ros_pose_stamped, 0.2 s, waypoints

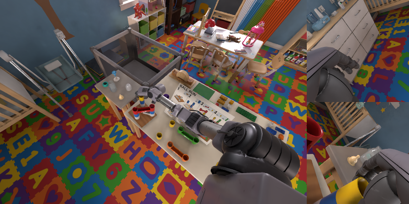R 588 -454 139, 29 -12 -95, 89 39 22, 39, tips 15 18 124, 23 72 126, 5 71 125, -12 42 55, -28 40 51. L 301 363 162, 8 0 -100, -71 -70 -6, 96, tips 15 12 123, 26 -105 124, 5 -106 125, -16 -106 122, -40 -102 103. Base. Head -56 58. Camera 199 -57 924, 30 -44 -84, -83 -56 0
right_pose: {position: {x: 0.5884, y: -0.4544, z: 0.1390}, orientation: {x: 0.551, y: 0.819, z: 0.029, w: 0.155}}
right_gripper: {position: 0.0388}
right_thumb: {thumb_x: 0.0148, thumb_y: 0.0178, thumb_z: 0.1244}
right_index: {index_x: 0.0227, index_y: 0.0720, index_z: 0.1255}
right_middle: {middle_x: 0.0050, middle_y: 0.0712, middle_z: 0.1253}
right_ring: {ring_x: -0.0117, ring_y: 0.0424, ring_z: 0.0555}
right_little: {little_x: -0.0277, little_y: 0.0398, little_z: 0.0510}
left_pose: {position: {x: 0.3011, y: 0.3627, z: 0.1619}, orientation: {x: -0.921, y: 0.388, z: -0.039, w: 0.015}}
left_gripper: {position: 0.0960}
left_thumb: {thumb_x: 0.0150, thumb_y: 0.0120, thumb_z: 0.1231}
left_index: {index_x: 0.0259, index_y: -0.1054, index_z: 0.1244}
left_middle: {middle_x: 0.0050, middle_y: -0.1062, middle_z: 0.1253}
left_ring: {ring_x: -0.0161, ring_y: -0.1063, ring_z: 0.1217}
left_little: {little_x: -0.0397, little_y: -0.1020, little_z: 0.1032}
base: {forward: 0.0000, left: 0.0000, turn_left: 0.000}
head: {pan: -0.972, tilt: 1.004}

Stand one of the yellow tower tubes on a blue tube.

right_pose: {position: {x: 0.5883, y: -0.4542, z: 0.1622}, orientation: {x: 0.551, y: 0.819, z: 0.029, w: 0.156}}
right_gripper: {position: 0.0532}
right_thumb: {thumb_x: 0.0148, thumb_y: 0.0106, thumb_z: 0.1239}
right_index: {index_x: 0.0238, index_y: 0.0820, index_z: 0.1256}
right_middle: {middle_x: 0.0050, middle_y: 0.0816, middle_z: 0.1253}
right_ring: {ring_x: -0.0117, ring_y: 0.0404, ring_z: 0.0605}
right_little: {little_x: -0.0277, little_y: 0.0388, little_z: 0.0550}
left_pose: {position: {x: 0.3011, y: 0.3628, z: 0.1625}, orientation: {x: -0.921, y: 0.388, z: -0.039, w: 0.015}}
base: {forward: 0.0001, left: 0.0003, turn_left: 0.000}
head: {pan: -0.961, tilt: 1.006}
